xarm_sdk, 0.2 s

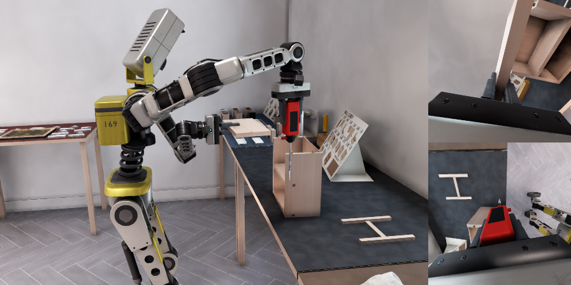R 524 -316 1190, 1 0 -100, -98 -20 -1, 42. L 397 -30 1110, 100 7 0, 0 1 -100, 16. Base. Camera 166 -1465 1432, 9 96 -25, 99 -11 -3
right.set_servo_cartesian([524.5, -316.3, 1189.6, -179.4, 0.2, -78.2])
right.set_gripper_position(323)
left.set_servo_cartesian([397.2, -29.7, 1110.1, -90.2, 0.3, -86.1])
left.set_gripper_position(122)
base.move(0.0, 0.0, 0.0)

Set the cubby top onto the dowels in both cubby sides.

right.set_servo_cartesian([527.2, -315.5, 1189.2, -179.6, 0.2, -78.2])
right.set_gripper_position(247)
left.set_servo_cartesian([399.4, -29.6, 1109.1, -90.2, 0.3, -85.6])
left.set_gripper_position(0)
base.move(30.9, 0.5, 2.2)
